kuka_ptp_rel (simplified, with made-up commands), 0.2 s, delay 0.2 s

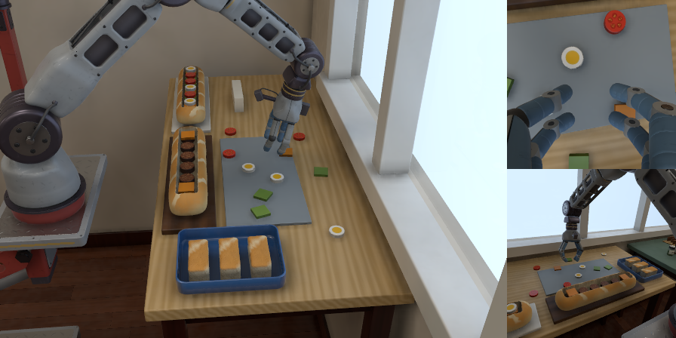R joints -15 43 87 12 63 -74, 819 193 82, -26 12 -96, 13 99 8, 41, tips 18 -28 147, 18 28 147, -18 28 147, -18 -29 146. Torso joints 427. Base. Camera 651 -1032 779, 8 84 -54, 100 -9 0

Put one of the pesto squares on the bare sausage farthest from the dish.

PTP_REL {A1 1.07, A2 4.67, A3 -7.86, A4 -2.06, A5 2.98, A6 1.82}
GRIP(40.5)
